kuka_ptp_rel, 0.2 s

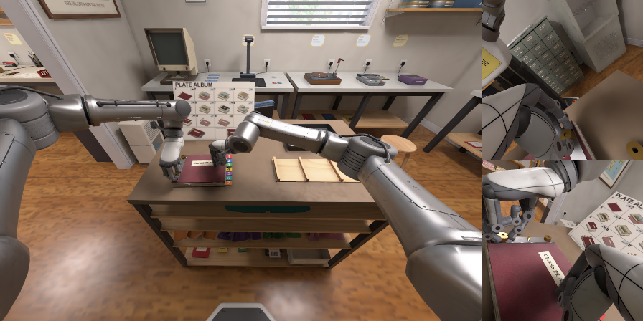R joints 72 31 -64 86 -118 51 -146, 635 108 43, 0 19 -98, 76 63 12, 0, tips 22 48 87, 18 54 135, 7 47 80, -11 44 72. L joints 88 55 -90 91 127 -98 -131, 571 259 51, 0 -2 -100, 100 -3 0, 12, tips 16 -34 134, 26 -62 135, 6 -61 135, -11 -46 60. Torso joints 691. Base. Head 0 42. Camera 139 1 516, 74 0 -67, 0 -100 0

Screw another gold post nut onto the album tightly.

R: SET_index({index_x -1.0, index_y 0.2, index_z 1.1})
L: PTP_REL {A1 -0.17, A2 -1.04, A3 0.56, A4 1.60, A5 -3.73, A6 -2.91, A7 -6.11}
L: GRIP(0.0)
L: SET_thumb({thumb_x 0.0, thumb_y 8.0, thumb_z 2.8})
L: SET_index({index_x 1.1, index_y -4.1, index_z 1.7})
L: SET_middle({middle_x -0.7, middle_y -4.0, middle_z 1.7})
